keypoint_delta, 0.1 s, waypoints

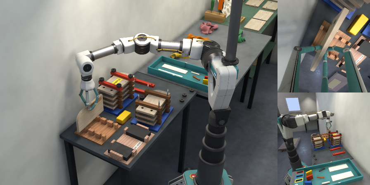R -285 1287 1691, 1 100 -1, 84 -1 -54, 8, tips 0 -13 197, 4 8 196, -3 9 196. Base. Camera 1437, 0 57 82, 100 0 0

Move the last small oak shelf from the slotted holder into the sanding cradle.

R563495457513512492595468440t500539482i461472473m538471473 B500499500
